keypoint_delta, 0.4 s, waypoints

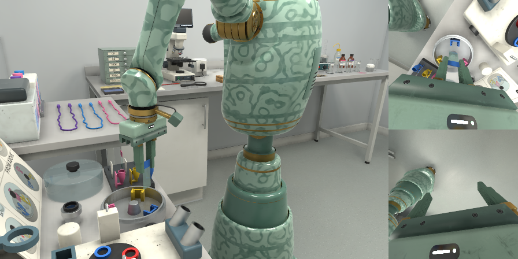R 328 193 1688, 0 100 0, 41 0 91, 110. L -118 323 662, -2 100 3, -60 1 -80, 24. Base. Camera 483, 0 33 94, 100 -1 0

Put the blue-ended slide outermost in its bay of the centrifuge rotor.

R500500500 L511541485505501500491501498 B500500500
